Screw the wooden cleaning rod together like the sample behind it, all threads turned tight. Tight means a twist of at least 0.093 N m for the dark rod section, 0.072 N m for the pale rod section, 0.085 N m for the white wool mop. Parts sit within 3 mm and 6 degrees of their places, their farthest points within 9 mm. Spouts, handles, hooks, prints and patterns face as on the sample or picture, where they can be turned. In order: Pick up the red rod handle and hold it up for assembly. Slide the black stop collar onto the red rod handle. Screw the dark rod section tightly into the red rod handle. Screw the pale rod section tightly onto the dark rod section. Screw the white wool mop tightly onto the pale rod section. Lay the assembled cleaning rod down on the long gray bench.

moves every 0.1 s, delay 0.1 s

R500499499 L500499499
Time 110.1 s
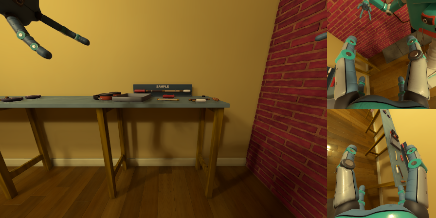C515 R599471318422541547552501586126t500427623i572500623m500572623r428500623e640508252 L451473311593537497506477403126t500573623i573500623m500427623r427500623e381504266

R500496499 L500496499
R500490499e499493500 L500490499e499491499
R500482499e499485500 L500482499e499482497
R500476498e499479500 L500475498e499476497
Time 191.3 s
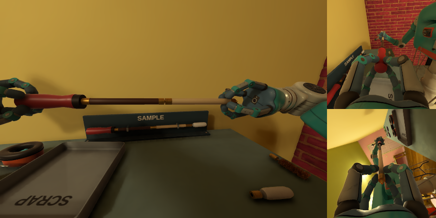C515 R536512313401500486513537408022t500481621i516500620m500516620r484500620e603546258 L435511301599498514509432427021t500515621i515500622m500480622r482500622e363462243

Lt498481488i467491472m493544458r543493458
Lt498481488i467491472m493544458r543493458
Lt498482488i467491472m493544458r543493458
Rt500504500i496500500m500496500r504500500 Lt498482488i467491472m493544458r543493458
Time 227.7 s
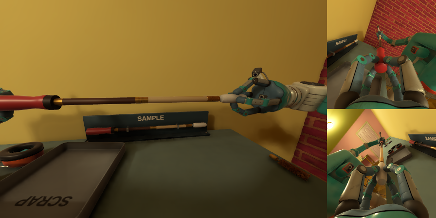C515 R545511318401500486500600501014t500487622i514500622m500514621r487500622e628522260 L423511300599496514502410457021t500515621i516500621m500480622r482500622e355490225

R500499500452500493500 L500499498555498507500t498481487i465491471m494544457r542493462e505538489
R500499499457500493500e507489501 L500500498549498506500t498481487i465491471m494544457r542493462e509547489
R500498499465500494500 L500499498541499505500t498481488i465491471m494544458r542493462e515552492
R501499499473500496500 L500499499531499504500t498481488i465491471m494544458r542493462e520553496
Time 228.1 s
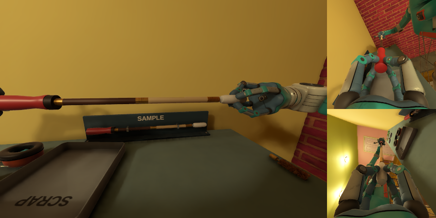C515 R545511318401500486509577437014t500487622i514500622m500514621r487500622e630520261 L423511299599497514512469406021t500515621i516500621m500480622r482500622e357503221

R501499500480500497500 L499499500523499502500t498481488i465491471m494544458r542493462e522548499
R501499500486500498500 L499498499516500501500t498481488i465491471m494544458r542493462e519536502
R501498499491500499500 L499498499511500501500t498481487i465491470m494544457r542493462e515524502
R501498499495500499500 L499497499506500500500t498481487i465491470m494545457r542493462
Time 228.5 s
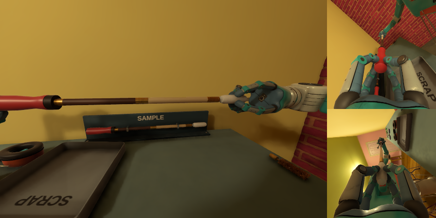C515 R545511318401500485512553416014t500487622i514500622m500514621r487500622e631516262 L423511299599496514514505401021t500514621i516500621m500480622r482500622e365522220

Lt498480487i465491470m495545453r544494457
R500499499500500500500 L500498499500500499500t498479487i465492470m495544454r544494456
Lt498479487i464492470m495544457r543494458
Lt498479486i464492469m494543458r542493460
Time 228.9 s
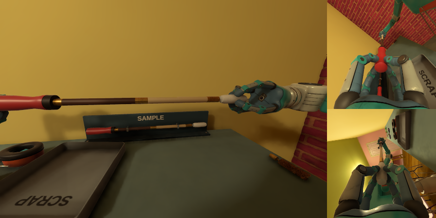C515 R545511318401500485513549414014t500487622i514500622m500514621r487500622e632516262 L423512299599496514514509401021t500516621i517500622m500481622r483500622e367526220

Lt498479486i464492470m495543457r542493460
Lt498479486i464492469m495544456r542494459
Rt500524483i466500473m500467474r534500473 Lt498479486i464492469m495544456r543494459
Rt500510495i485500492m500485493r515500492 Lt498479486i464492470m495544457r542494460
R501498499t500499500i501500500m500500501r499500500 Lt498479486i464492469m495543457r542493460
Rt500498500i502500500m500502500r498500500 L500499499502500500500t498479486i464492469m495543457r542494460
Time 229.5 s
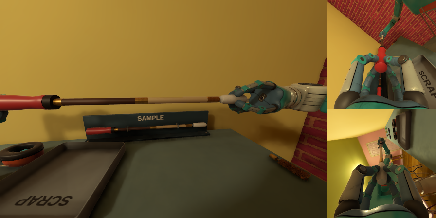C515 R545511318401500485513550414014t500487622i514500622m500514622r486500622e632516262 L423511299599496514514509401021t500516621i517500622m500481622r483500622e367525220

R501498500t500497499i502500499m500503499r498500499 Lt498479486i464492469m495544457r542494460
R504497500500500500500t500497499i503500499m500503499r497500499 Lt498479486i464492469m495544457r542494460
R509494500501500500500t500488500i512500500m500512500r487500500 L500498500500500500500t498479486i464492469m495543457r542494460
R517485499505498498500t500481501i523500500m500519501r480500501 Lt498478485i464492469m495543457r542494460
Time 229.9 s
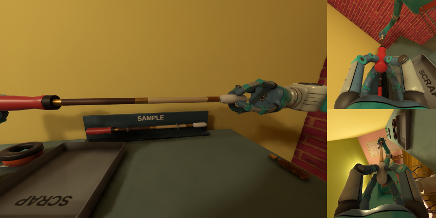C515 R546511318401500485513550414021t500483622i517500622m500518622r483500622e632515261 L423512299599496514514510402021t500516621i517500622m500481622r482500622e367525220

R523474498511495495500i524500500 Lt498478486i464492469m495543458r542494461
R510467493520491492500i513500501 Lt498478486i463492469m495543458r541493463
R491467488526487489500i503500500 Lt498478485i463492467m495543457r541493464
R478472486529484488500i497500500 Lt498478485i462492467m495544457r541493464
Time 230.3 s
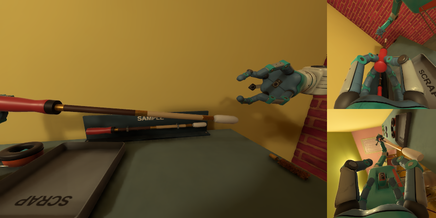C515 R552502317403510479522562425057t500465623i540500622m500535623r465500623e634508263 L423512299599497514514510402021t500516621i517500622m500481622r483500621e367525220

R473477487529483488500t500499500i497500500 L500499499t498478486i462492467m495544458r541493465
R470482488529482488500 L502499499t498478486i462492467m495543458r541493465
R469485489529482487500 L504498500500500498500t498478485i462492466m495543458r540493464e505507501
R468487489529483486500 L509498501t498478485i462492466m495544457r540493464e510513504
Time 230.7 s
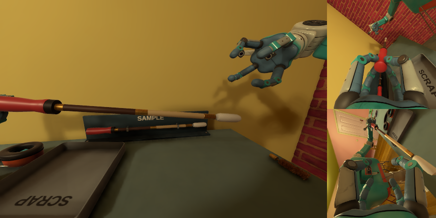C515 R541493311414539466550579465060t500464623i537500623m500536623r464500623e629498276 L423512299599497514514510402021t500516621i517500622m500481622r483500621e367525220

R468489489529484485500 L514498502t498478485i462493466m495544458r540493465e514517506
R469492490529485484500 L520498503t498478485i462493466m495543458r540493465e517519508
R469493490530487484500 L524497504500499498500t498478485i462493466m495543458r540493465e519519510
R469495491530488483500 L526498505t498478485i462493466m495543458r540493465e519518510
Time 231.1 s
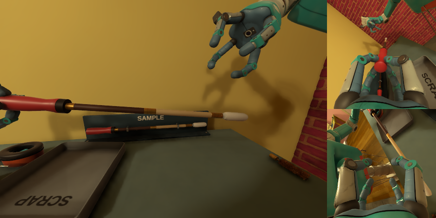C515 R528490307435570471570570513060t500463623i537500623m500537623r464500623e617487290 L429511300599496514514510401021t500516621i517500622m500481622r483500621e372531223

R470498492530489483500 L525497504t498478485i462493465m495544458r540493465e516513510
R470501493530489482500 L522497503t498478485i462493465m495544458r540493465e511507508
R470503494529488481500 L519498502t498478485i462493465m495543458r540493465e507504506
R470506495528488481500 L515498501t498478485i462493465m495543459r540493466e505504505
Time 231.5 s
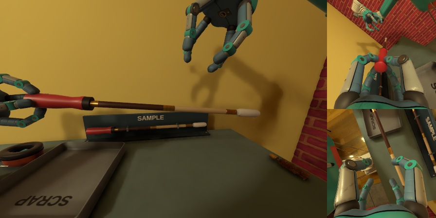C515 R515490304460592499579535551060t500463623i537500623m500537623r464500623e601473300 L439511302599495514515509402021t500516621i517500622m500481622r483500621e378536226

R470511497527487480500 L511498501t498478485i462493465m495543459r540493466e504503504
R472517500523487480500e451472505 L506498500t498478485i462493465m495544458r540493466e503502502
R474522504520488481500e456477501 L503498499t498478485i462493465m495544458r540493466e503501501
R480526507513491488500e468495502 L501498499t498478484i462493464m495544458r540493466e502501500
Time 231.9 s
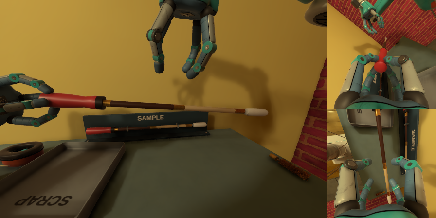C515 R503495304486594531570488570060t500463623i537500623m500537623r464500623e579461305 L444511303599495514515509402021t500516621i517500622m500481622r483500621e379537228

R486528509506495494500 Lt498477484i461493464m495543459r540493466e502501500
R493524509 Lt498477485i461493464m495543459r540493466
R497516507 Lt499478485i461493464m495543459r540493466
R499509503 Lt499477484i461493463m495544458r540493466
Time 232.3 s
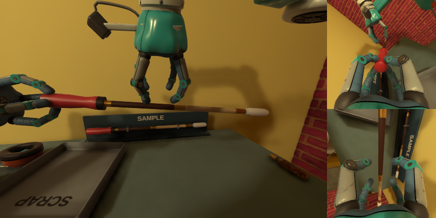C515 R496507309494591542561470573060t500463623i537500623m500537623r464500623e569462305 L445511303599495514515509402021t500516621i517500622m500481622r483500621e380537228

R500503501 Lt499477484i461493463m495544458r540493466
R500500500 Lt499477484i461493463m495543459r540493466
Lt499477484i461493463m495543459r540493466
R500499499 Lt499477484i461493463m495543459r540493466
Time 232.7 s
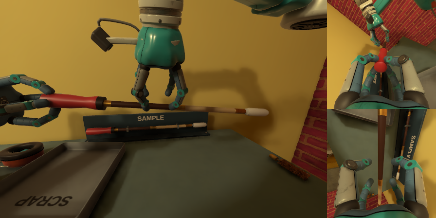C515 R496510310494591541561471573060t500463623i537500623m500537623r464500623e569464306 L445511303599495514515509402021t500516621i517500622m500481622r483500621e380537228

Lt499477485i461493463m496543459r540493467
Rt500503500i497500500m500497500r503500500 Lt499477485i461494463m496543459r540493467
R500503500500500502500t500510500i489500500m500490500r510500500 Lt499477484i461494462m496543459r540493467
R500507501499500505500t500508499i488500498m500488498r512500498 Lt499477484i461494462m496543459r540493467
R500509501499500506500t500501500i499500500m500498500r501500500 Lt499477484i461494462m496543459r540493467
R500508501500500506500t500502500i498500500m500497500r503500500 Lt499477484i461494462m496543459r540493467
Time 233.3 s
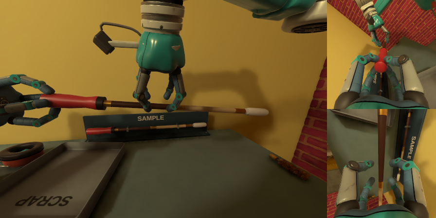C515 R496512310491591541562473573045t500471623i529500623m500529623r471500623e571466306 L445511303599495514515509402021t500516621i517500622m500481622r483500621e380537228

Rt500515495i480500492m500480492r520500492 Lt499477484i461494462m496543459r540493467
R500500500500500501500t500501501i499500501m500499501r501500501 Lt499477484i461494461m496543459r540493467
Rt500505499i493500498m500492498r507500498 Lt499477484i461494461m496543459r540493467
Rt500495503i508500504m500508504r492500504 Lt499477484i461494461m496543459r540493467
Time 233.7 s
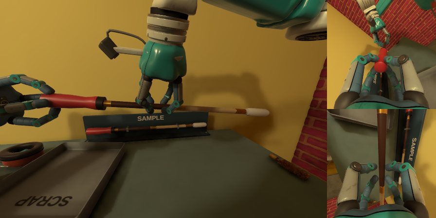C515 R496514311486590541564477574026t500479620i518500619m500518620r482500619e573469306 L445511303599495514515509402021t500516621i517500622m500481622r483500621e380537228

Rt500501501i501500502m500501502r499500502 Lt499477484i461494461m496543459r540493467
Rt500508501i493500502m500493502r507500502 Lt499477484i461494461m496543460r540493468
Rt500511501i490500501m500489501r511500501 Lt499477484i461494461m496543460r540493468
Rt500512500i488500500m500488500r512500500 Lt499477484i461494461m496543460r540493468
